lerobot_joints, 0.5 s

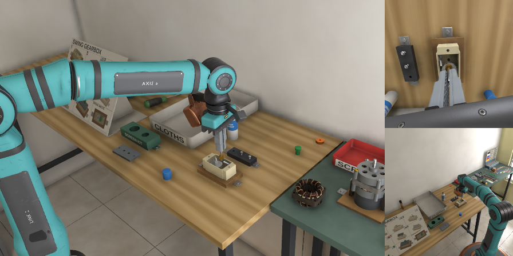R joints 21 -7 110 0 77 -120, 549 -185 112, 0 0 -100, -99 -16 0, 4. Camera -139 -850 762, 57 64 -52, 71 -70 -9
{"j1.pos": 20.8, "j2.pos": -6.6, "j3.pos": 109.6, "j4.pos": 0.0, "j5.pos": 77.1, "j6.pos": -120.0, "grip.pos": 4}

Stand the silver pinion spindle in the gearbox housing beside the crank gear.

{"j1.pos": 20.8, "j2.pos": -6.0, "j3.pos": 112.7, "j4.pos": 0.0, "j5.pos": 73.4, "j6.pos": -120.0, "grip.pos": 0}
